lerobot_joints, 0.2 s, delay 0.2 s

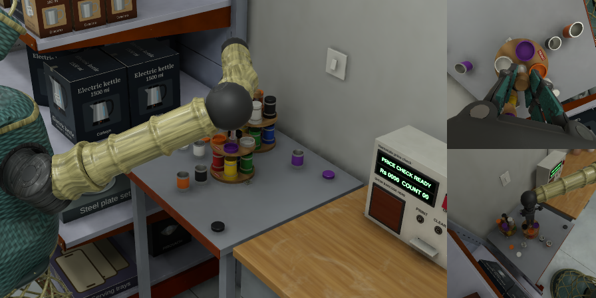R joints 128 43 57 99 -64 -81 -165, 751 -235 202, -1 0 -100, -51 86 0, 25. Torso joints 565. Base. Camera -626 -1546 1223, 61 60 -51, 70 -71 1
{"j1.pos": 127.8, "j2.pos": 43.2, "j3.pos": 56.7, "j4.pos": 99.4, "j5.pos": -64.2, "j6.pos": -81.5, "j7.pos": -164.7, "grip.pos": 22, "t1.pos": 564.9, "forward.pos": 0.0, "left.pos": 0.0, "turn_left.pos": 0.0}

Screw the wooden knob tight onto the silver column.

{"j1.pos": 130.8, "j2.pos": 41.7, "j3.pos": 52.3, "j4.pos": 99.3, "j5.pos": -61.7, "j6.pos": -78.9, "j7.pos": -133.5, "grip.pos": 0, "t1.pos": 564.1, "forward.pos": 0.0, "left.pos": 0.0, "turn_left.pos": 0.0}
